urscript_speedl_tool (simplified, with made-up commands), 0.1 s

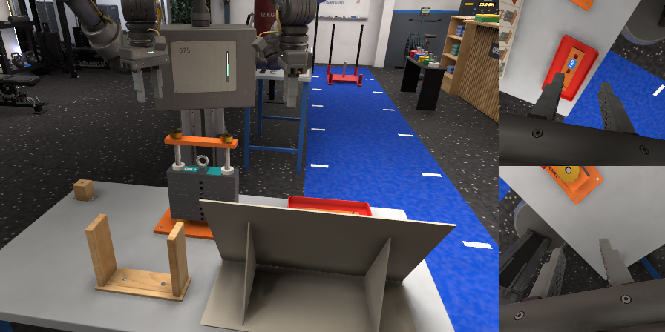R -249 235 885, 1 100 0, -60 0 -80, 43. L 103 237 866, 0 100 0, -10 0 100, 43. Base. Camera 591, 1 44 90, 100 -1 0

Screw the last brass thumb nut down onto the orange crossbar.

right: speedl(in_tool([-0.159, -0.030, -0.001, -0.05, -0.04, -0.82]), a=5)
right: rq_move(156)
left: speedl(in_tool([0.000, 0.000, 0.000, 0.00, 0.00, 0.00]), a=5)
left: rq_move(156)
set_base([0.000, 0.000, 0.00])
